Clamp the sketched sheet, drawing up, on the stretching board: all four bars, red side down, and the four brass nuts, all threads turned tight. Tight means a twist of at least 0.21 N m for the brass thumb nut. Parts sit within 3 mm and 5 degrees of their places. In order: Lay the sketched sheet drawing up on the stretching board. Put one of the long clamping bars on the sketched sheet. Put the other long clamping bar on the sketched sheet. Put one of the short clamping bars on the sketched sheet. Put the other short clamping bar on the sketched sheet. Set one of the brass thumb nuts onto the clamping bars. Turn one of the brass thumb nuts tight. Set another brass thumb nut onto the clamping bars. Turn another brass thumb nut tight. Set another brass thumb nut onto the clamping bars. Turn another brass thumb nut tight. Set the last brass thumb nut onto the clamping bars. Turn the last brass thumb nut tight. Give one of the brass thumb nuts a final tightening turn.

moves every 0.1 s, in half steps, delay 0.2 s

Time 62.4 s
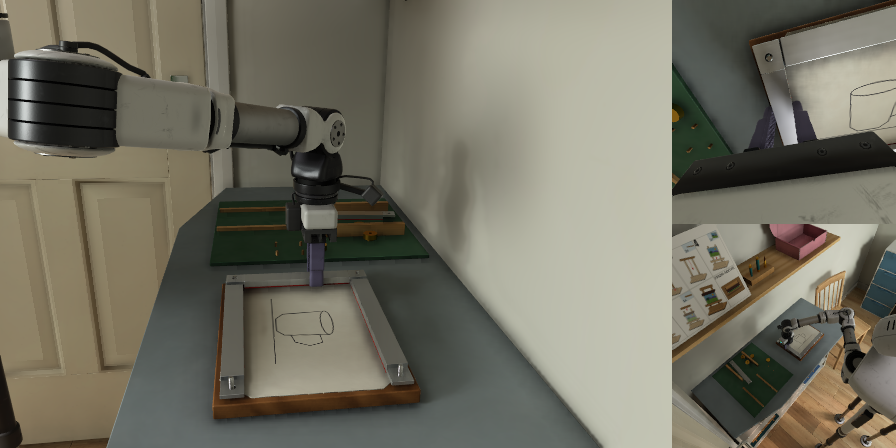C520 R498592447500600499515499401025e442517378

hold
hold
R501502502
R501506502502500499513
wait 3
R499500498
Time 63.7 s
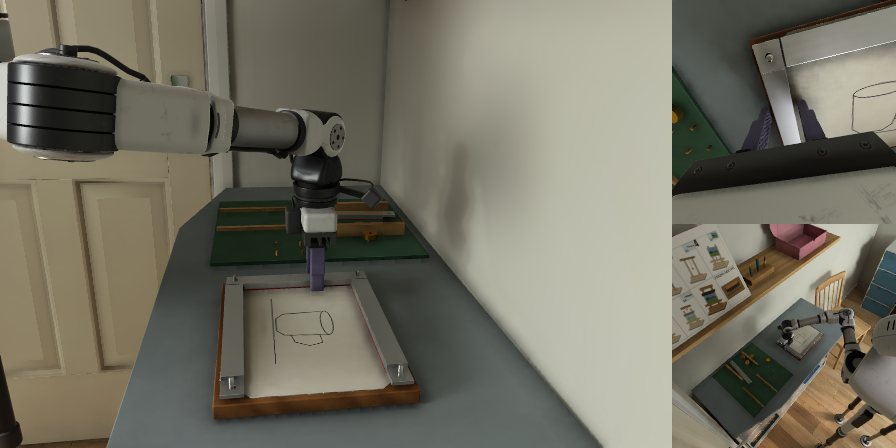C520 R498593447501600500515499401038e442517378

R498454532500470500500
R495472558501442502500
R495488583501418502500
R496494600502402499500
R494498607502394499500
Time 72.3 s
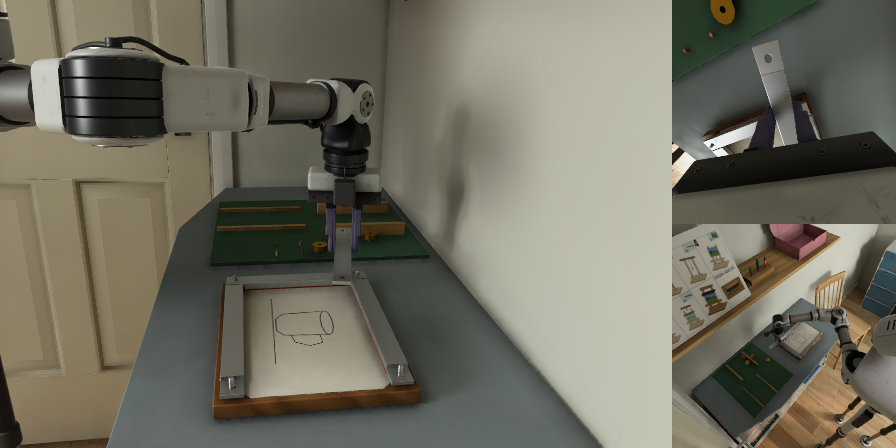C520 R509582450501600500598499483025e446516382

R507500389498570501500
R507500389498570501500
R507498389500570500500
R505498391500570500500
R505498396500568500500e464506474
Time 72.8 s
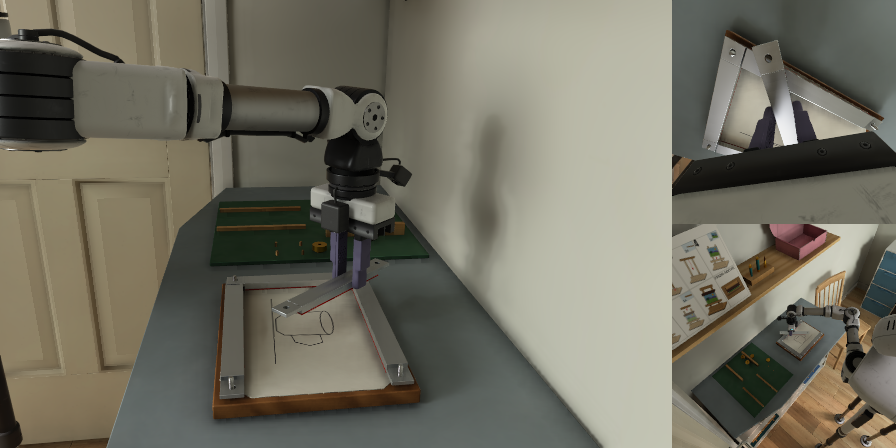C520 R511582420501600499566499425025e433514370

R506498412498556501500
R504498432498542501500
R503498455499528498500
R502500474499516498500
R501500489
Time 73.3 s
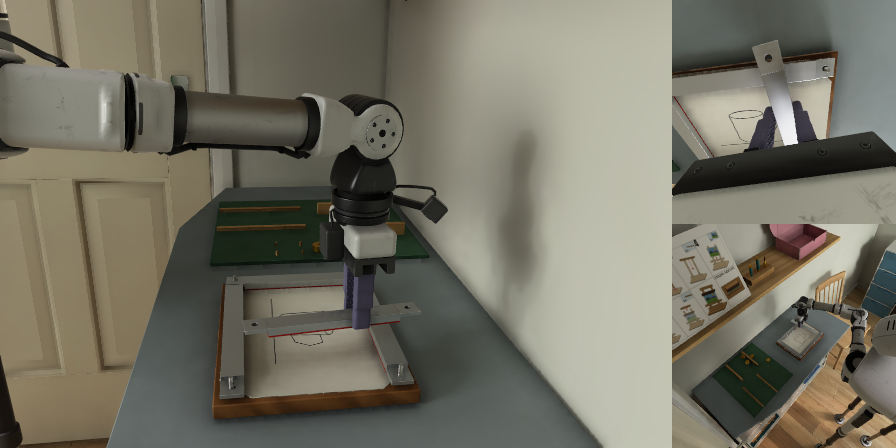C520 R512581396501600499520499402025e426515365

R499500498500502500500
hold
R501498502
hold
hold
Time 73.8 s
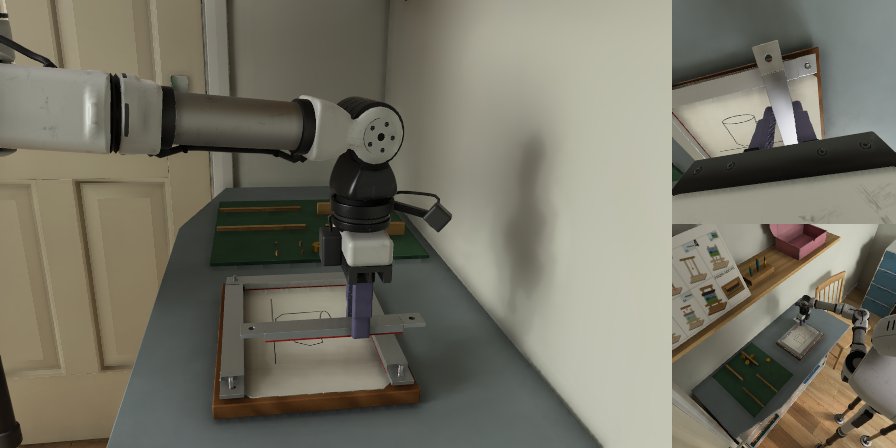C520 R512581394501600499515499401025e426515365

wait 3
R493508477501500502500
R483516453
R478520444
R480520452498500501500
R488522470
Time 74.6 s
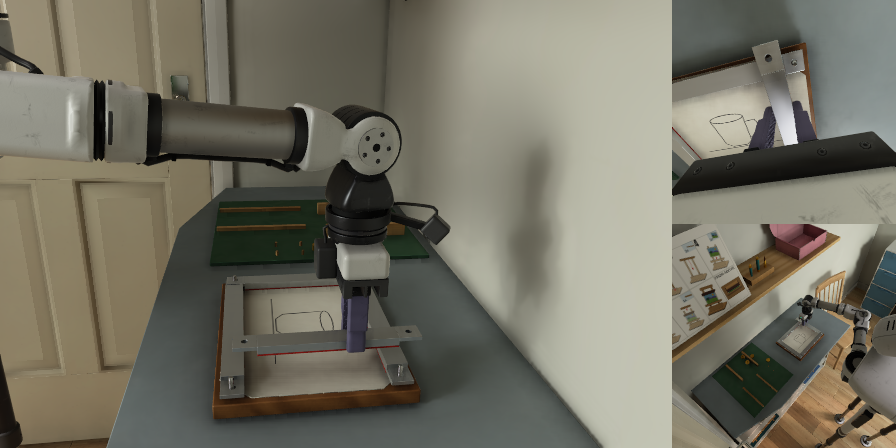C520 R509584386501600500515500401025e422516363

R496522489
R499518496
R499514498
hold
hold
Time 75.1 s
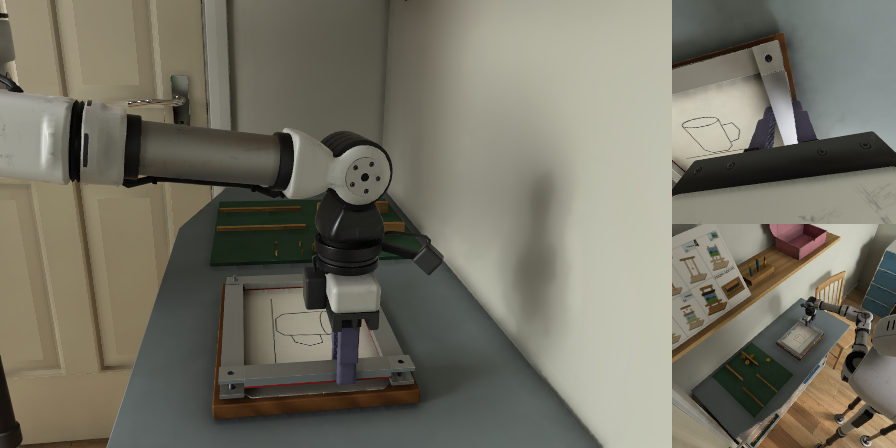C520 R508590382500600499515499401025e420519362

hold
R500502500
R500504500
R500506500
R499508498
R499506498
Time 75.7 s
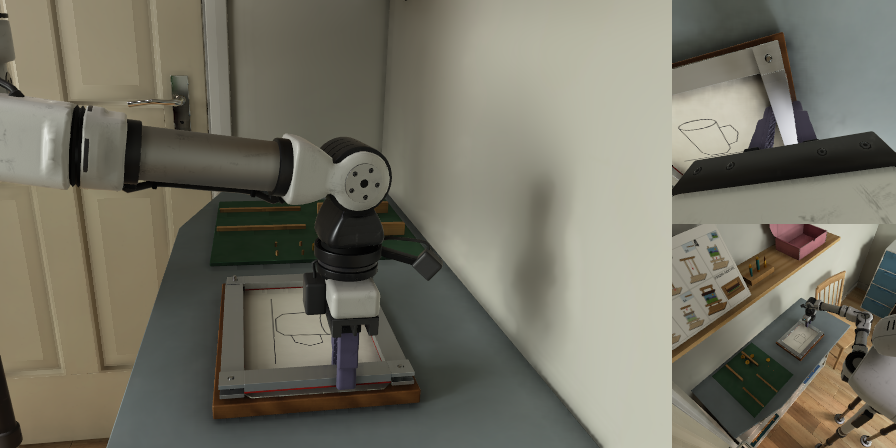C520 R508591382500600499515499401025e420519362

hold
hold
R500502500
R500506500500500500513
hold
hold
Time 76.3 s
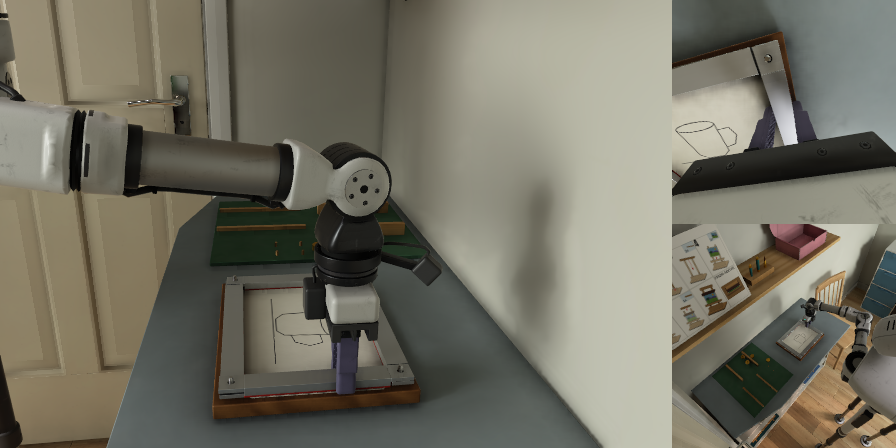C520 R508592382500600499514499401025e420520362

hold
hold
hold
hold
hold
hold
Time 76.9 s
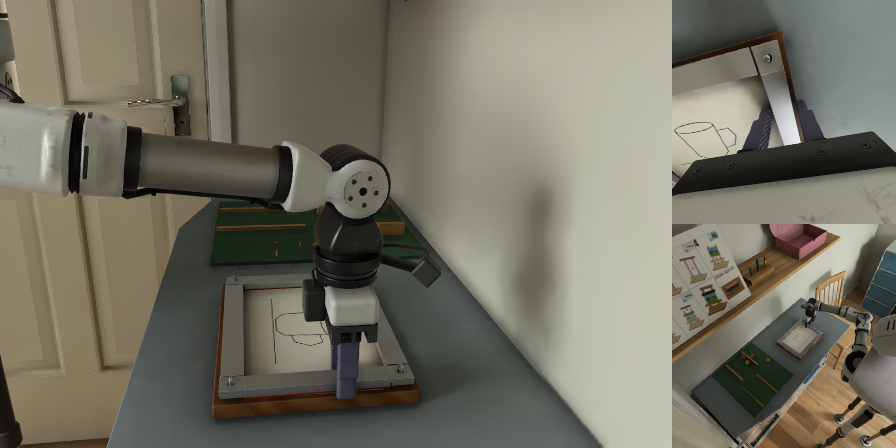C520 R508592382500600499514499401038e420520362

hold
R501476502500498500500
R500454506500494500500
R498454528500480500503
R495470552500464500500
R493486578501446502500
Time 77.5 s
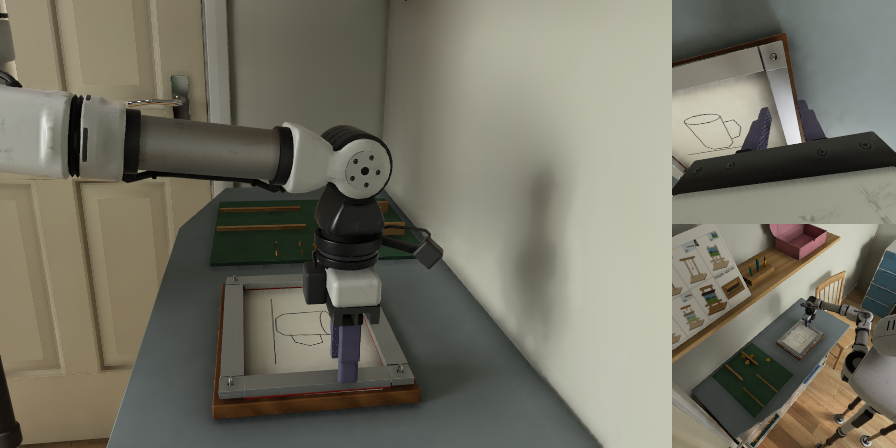C520 R508585384501600499521499402038e420516362

R492494595501432502500
R493498605502426499500
R492498606502426499500
R491500604500426500500
R491500604500426500500
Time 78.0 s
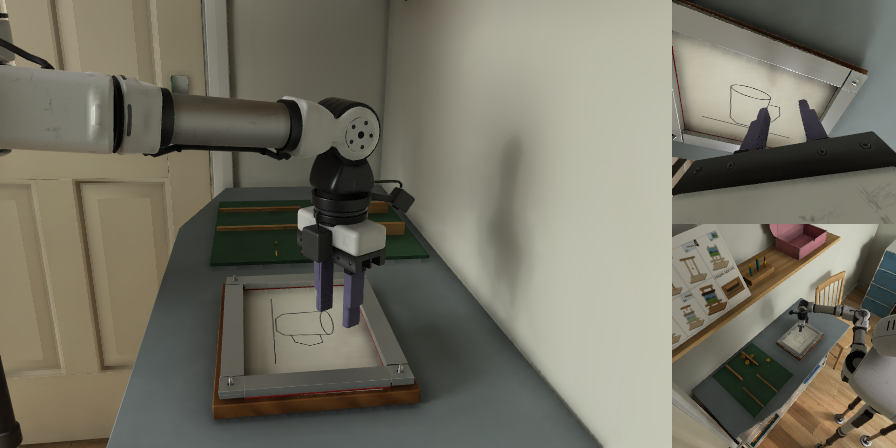C520 R506583409501600499574499432041e427515366

R491500604501426502500
R491498604501426502500
R493498603502426499500
R493500603502426499500
R491500604500426500500
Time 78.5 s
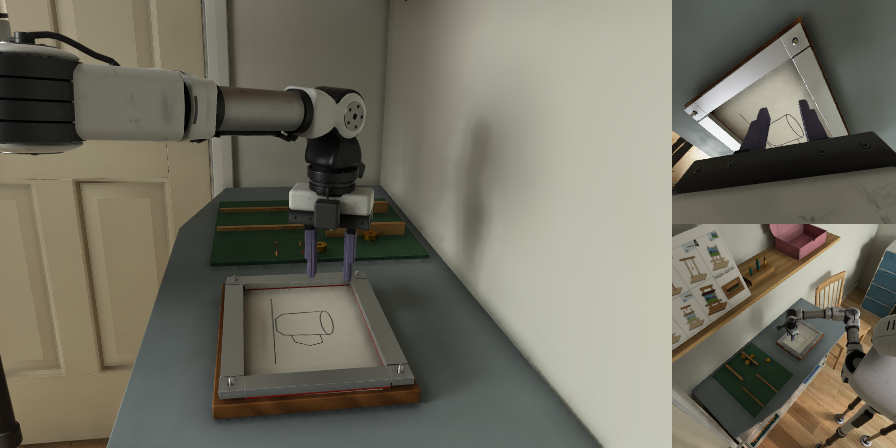C520 R503583438501600499600499496041e439515375

R491500604500426500500e547512550
R491500604500426500500
R492500601500428500500
R492498601500428500500
R492500599503428501500
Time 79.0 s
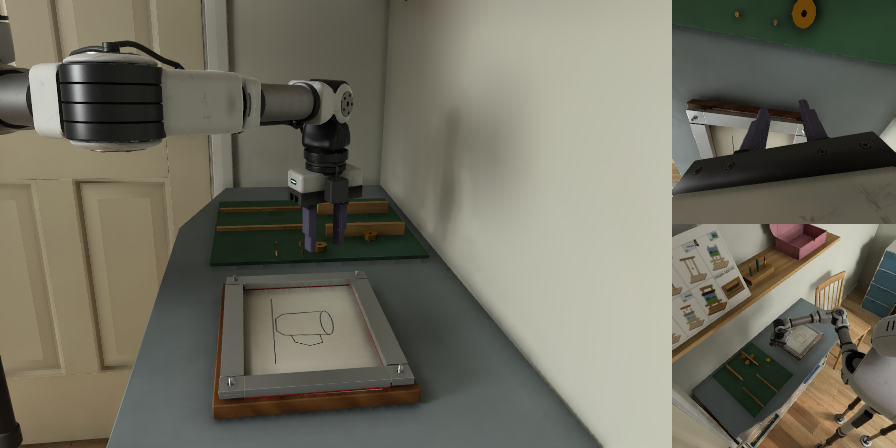C520 R501583466501600499579500562041e452517390

R493506584503440501500
R495512564500454500500
R497520543499468498500
R498526526500482500500
R499518511502492499500
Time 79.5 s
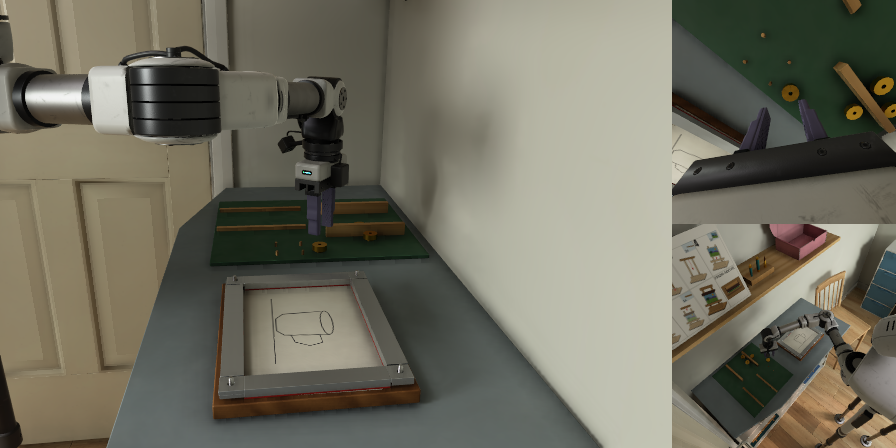C520 R499585487501600499539500592041e461519405

hold
R500500500500500500500
R500500500
hold
hold
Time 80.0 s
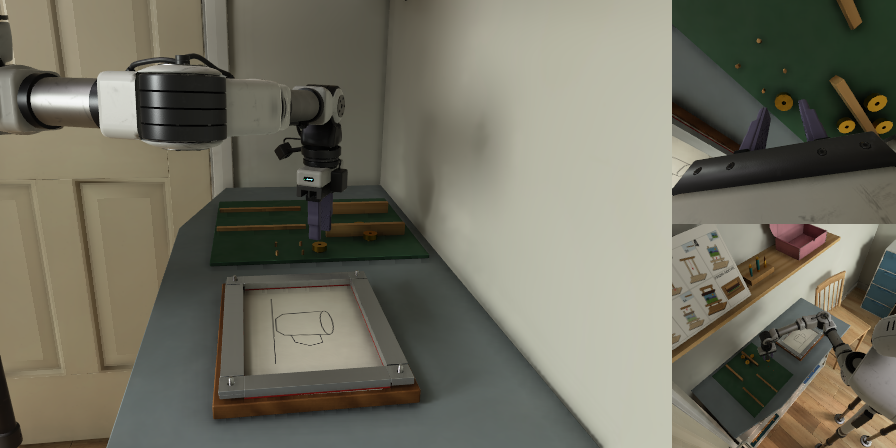C520 R499588488501600500535500594041e461521406

hold
R500516500
R500532500
R498536501
R498530501
R498518501
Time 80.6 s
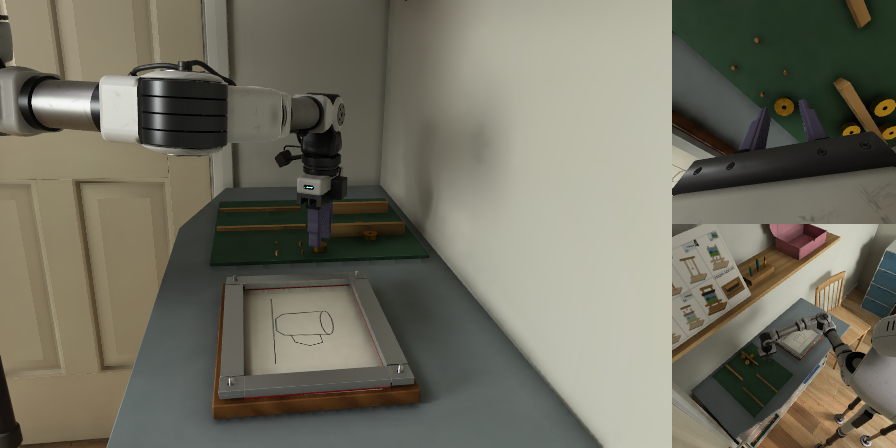C520 R499593488501600500535500594041e462523406

hold
hold
R502500499500500500472
hold
R500500500
hold
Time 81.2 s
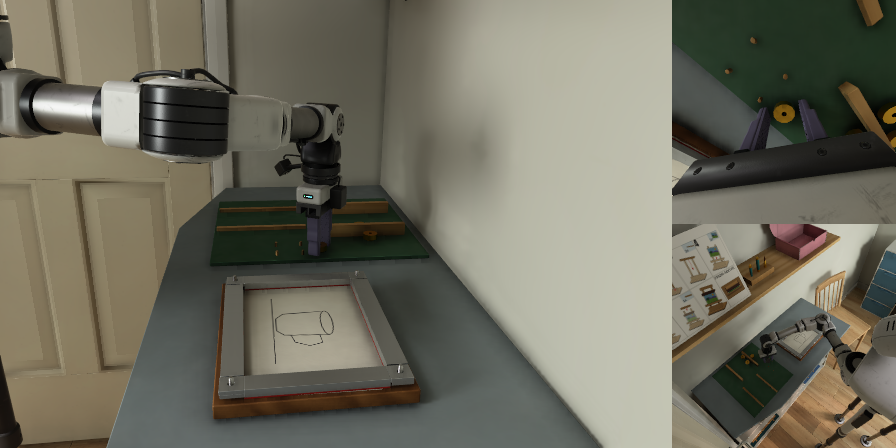C520 R499595488501600500535500594041e462524406

hold
hold
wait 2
R500474500
R503448497500498500500
R508438479500486500500
